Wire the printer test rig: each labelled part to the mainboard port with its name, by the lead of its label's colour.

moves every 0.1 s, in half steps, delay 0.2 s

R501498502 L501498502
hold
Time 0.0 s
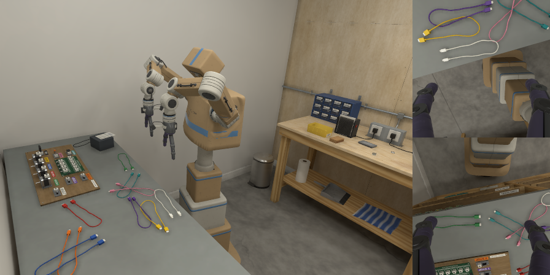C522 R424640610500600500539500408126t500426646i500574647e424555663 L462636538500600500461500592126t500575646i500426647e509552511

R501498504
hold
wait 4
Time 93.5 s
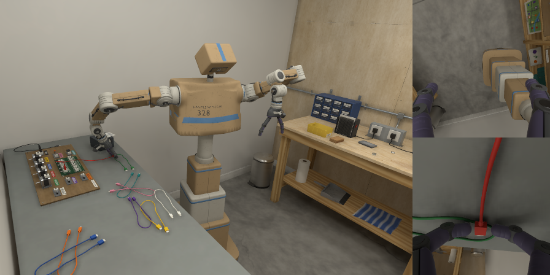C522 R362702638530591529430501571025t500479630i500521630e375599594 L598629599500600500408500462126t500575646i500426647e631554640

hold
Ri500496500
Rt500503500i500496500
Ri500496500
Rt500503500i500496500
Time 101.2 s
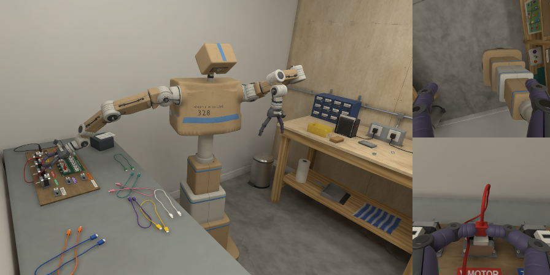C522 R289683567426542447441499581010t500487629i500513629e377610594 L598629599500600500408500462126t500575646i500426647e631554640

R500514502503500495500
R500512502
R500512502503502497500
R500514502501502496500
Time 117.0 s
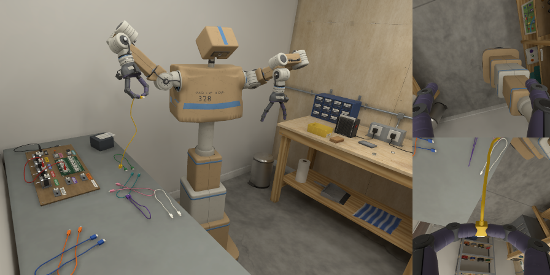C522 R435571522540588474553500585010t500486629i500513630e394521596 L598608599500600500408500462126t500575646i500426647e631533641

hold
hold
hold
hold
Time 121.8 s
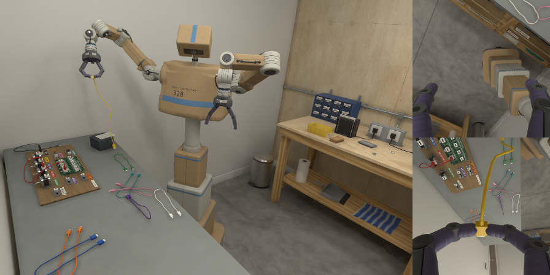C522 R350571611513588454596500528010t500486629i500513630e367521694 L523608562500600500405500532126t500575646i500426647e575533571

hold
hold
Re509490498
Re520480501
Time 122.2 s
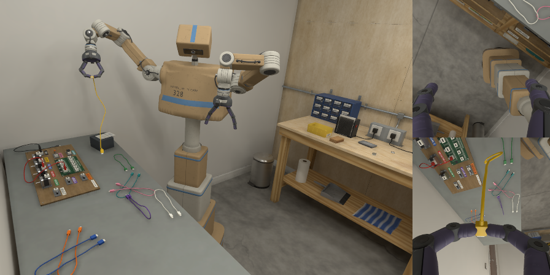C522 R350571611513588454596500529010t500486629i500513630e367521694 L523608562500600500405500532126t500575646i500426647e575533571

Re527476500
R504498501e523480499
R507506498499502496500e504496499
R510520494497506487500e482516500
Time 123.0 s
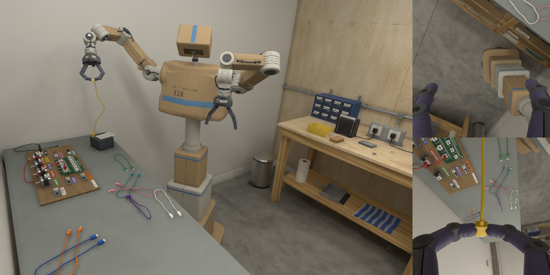C522 R353578608521585452597489523010t500486629i500513630e365524695 L523608562500600500405500532126t500575646i500426647e575533571

R537586460508530444500
R536584464512528443500t500514492i500475481
R531584473514526442500
R527586484514526444500
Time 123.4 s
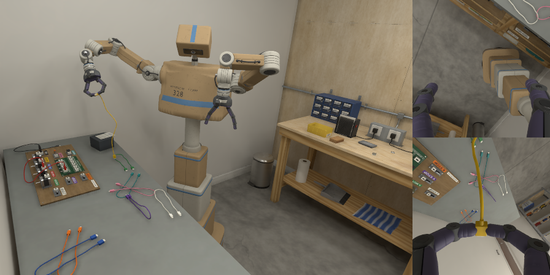C522 R360597599542575449588452503010t500486629i500513630e352542690 L523608562500600500405500532126t500575646i500426647e575533571

R516588494514528444500
R504584499513530446500
R489572503514538450500
R477560502515546454500
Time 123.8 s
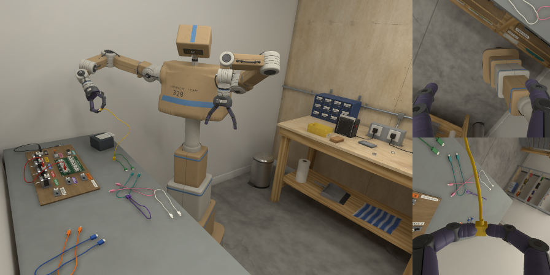C522 R364615596560559446560422481010t500486629i500513630e347559687 L523608562500600500405500532126t500575646i500426647e575533571

R466544498516550459500
R462534495516552459500
R461534492516554459500
R463534493517552457500
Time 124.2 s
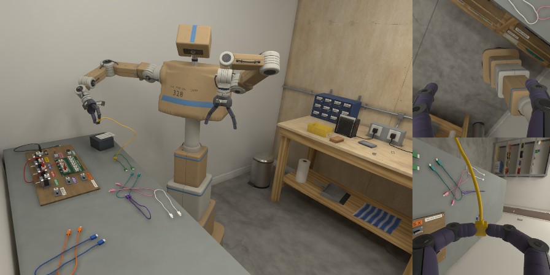C522 R358627595558546433522412458010t500486629i500513630e347572691 L523608562500600500405500532126t500575646i500426647e576533571

R468532494516546459500
R473532493514542460500
R473534491510544461500
R467536490508546461500
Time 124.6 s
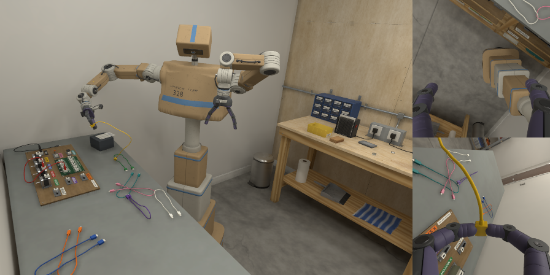C522 R350634592545539420478418447010t500486629i500513630e348580694 L523608562500600500405500532126t500575646i500426647e575533571

R459536490506550460500
R453538488503550462500
R453542490501552461500
R455542491501550463500
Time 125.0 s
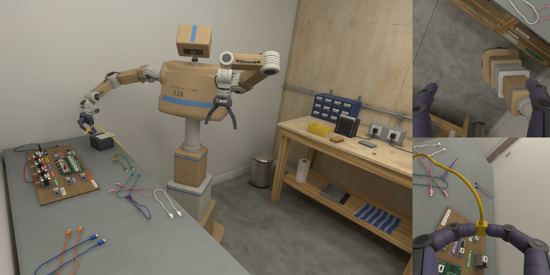C522 R341643589527533409439433458010t500486629i500513630e353594697 L523608562500600500405500532126t500575646i500426647e575533571

R454542493498550465500
R454540495498550467500
R452540494495550470500
R450536494494550476500e535556482
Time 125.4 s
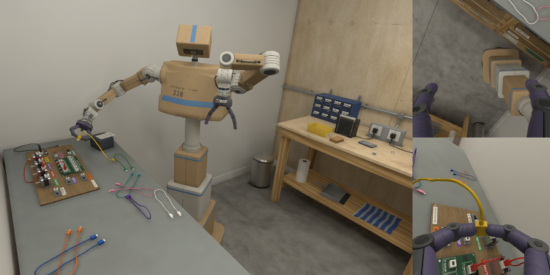C522 R330652587501529404413453485010t500486629i500513630e360608697 L523608562500600500405500532126t500575646i500426647e575533571

R451538496494552476500
R455540499494552476500
R458538502491550477500
R458532504488550483500
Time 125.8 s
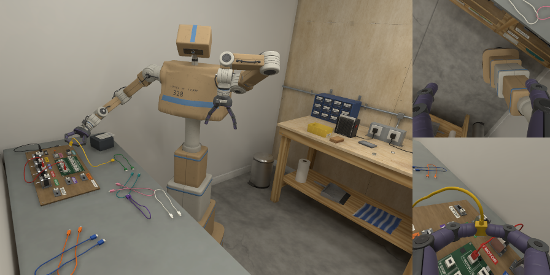C522 R319661586473528408406472519010t500486629i500513630e368620693 L523608562500600500405500532126t500575646i500426647e575533571

R458528504487550486500
R464528503487550486500
R472532505489548487500
R482540508491546487500
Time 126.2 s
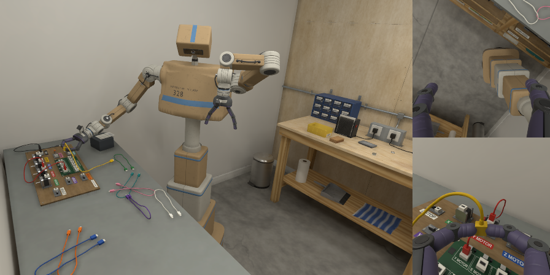C522 R309669586446526420416488552010t500486629i500513630e378631684 L523608562500600500405500532126t500575646i500426647e575533571

R490548506492536490500
R497556505496524493500
R499550504499512498500
R500536502
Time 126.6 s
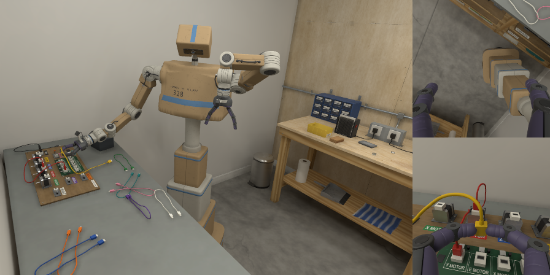C522 R305679587428527436433499574010t500486629i500513630e387636672 L523608561500600500405500532126t500575646i500426647e575533571

R500518502
R501506502
hold
R501496502
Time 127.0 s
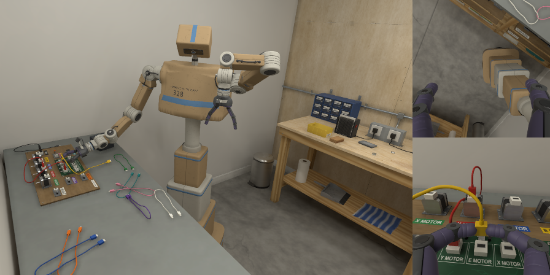C522 R304686588426527438436500577010t500486629i500513630e388636667 L523608561500600500405500532126t500575646i500426647e575533571

hold
hold
hold
R500494502
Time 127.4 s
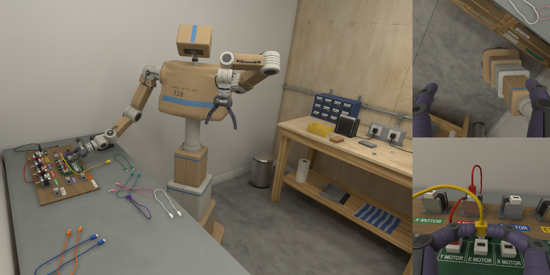C522 R304686588426527438436500577010t500486629i500513630e388636667 L523608562500600500405500532126t500575646i500426647e575533571

hold
hold
hold
hold
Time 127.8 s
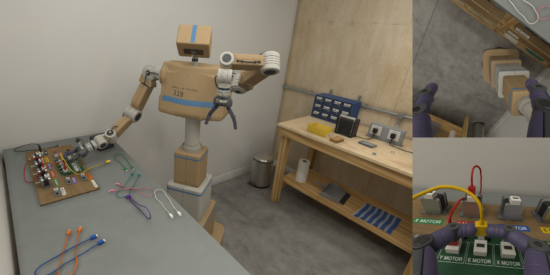C522 R304686588426527438436500577010t500486629i500513630e388636667 L523608561500600500405500532126t500575646i500426647e575533571

hold
hold
hold
hold
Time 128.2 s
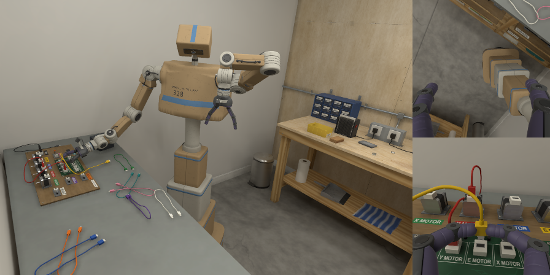C522 R304686588426527438436500577010t500486629i500513630e388636667 L523608561500600500405500532126t500575646i500426647e575533571

hold
hold
hold
hold
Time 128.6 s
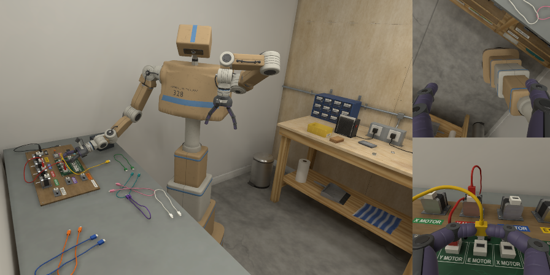C522 R304686588426527438436500577010t500486629i500513630e388636667 L523608561500600500405500532126t500575646i500426647e575533571

hold
hold
hold
hold
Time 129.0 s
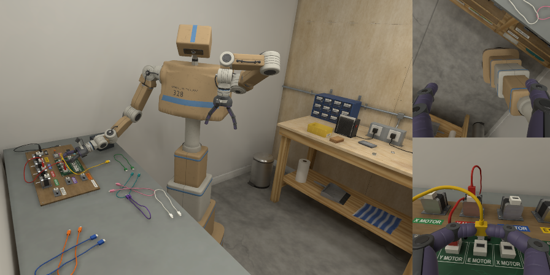C522 R304686588426527438436500577010t500486629i500513630e388636667 L523608561500600500405500532126t500575646i500426647e575533571

hold
hold
hold
hold
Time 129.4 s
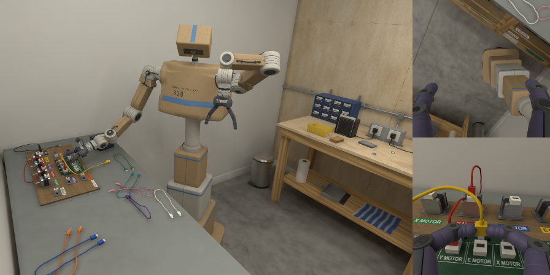C522 R304686588426527438436500577010t500486629i500513630e388636667 L523608561500600500405500532126t500575646i500426647e575533571

hold
hold
hold
hold
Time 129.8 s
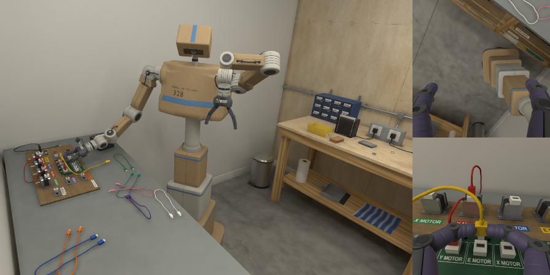C522 R304686588426527438436500577010t500486629i500513630e388636667 L523608561500600500405500532126t500575646i500426647e575533571

hold
hold
hold
R503512505498500500500
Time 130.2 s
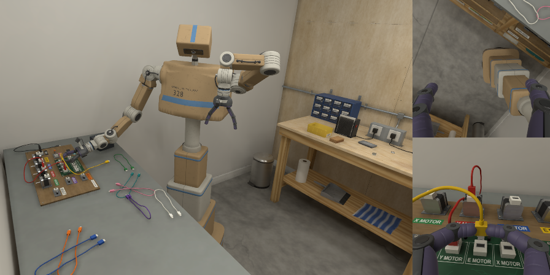C522 R304686588426527438436500577010t500486629i500513630e388636667 L523608561500600500405500532126t500575646i500426647e575533571

R503524505496498499500
R503522505
R501510502
R503504503
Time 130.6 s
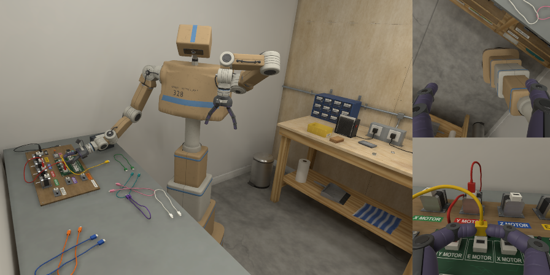C522 R304690588427527437435501576010t500486629i500513630e387635664 L523608562500600500405500532126t500575646i500426647e575533571

R503502503
R501502502
R502502500
R502502500
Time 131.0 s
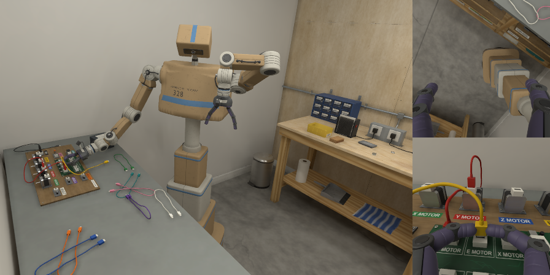C522 R304691588427527437435501576010t500486629i500513630e387635662 L523608562500600500405500532126t500575646i500426647e575533571

R502502500502500499500
R501504502503500497500
R501506502503500495500
R501506502506500493500
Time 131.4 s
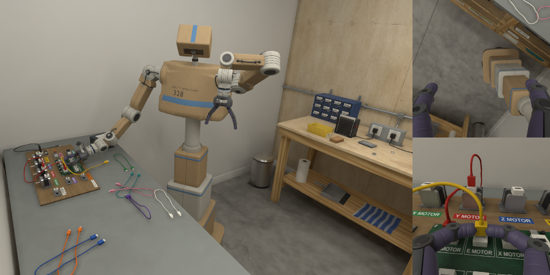C522 R304692588427527437435501576010t500486629i500513629e387635662 L523608562500600500405500532126t500575646i500426647e575533571

R500506502506500493500
hold
R501506502
hold
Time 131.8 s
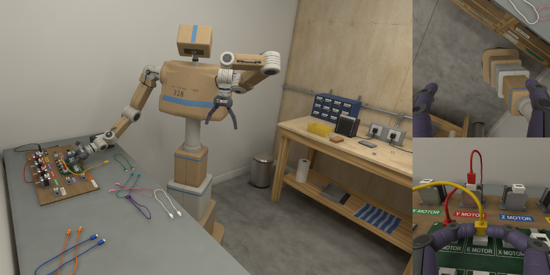C522 R304692588428532438435501576010t500486629i500512629e386635663 L524608562500600500405500532126t500575646i500426647e575533571

hold
R500508502503500497500
R500510502505500495500
R500510502506500493500
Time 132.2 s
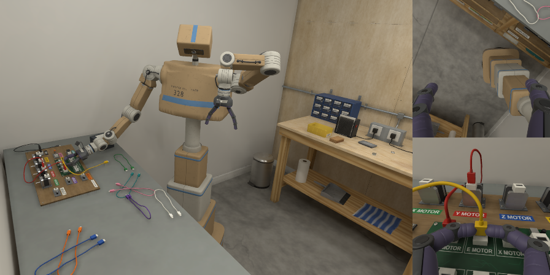C522 R304693588428532438435501576010t500486629i500513629e386635663 L524608561500600500405500532126t500575646i500426647e575533571

R500512502506500493500
R500514500505500495500
R500516500505500495500i500476483
R500518502t500515490i500477485
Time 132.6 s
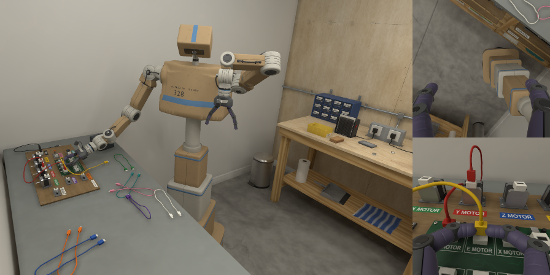C522 R304693588430536439435501576010t500486629i500512629e385634664 L524608562500600500405500532126t500575646i500426647e575533571

R500514502503502497500
R500514502503502497500
hold
hold
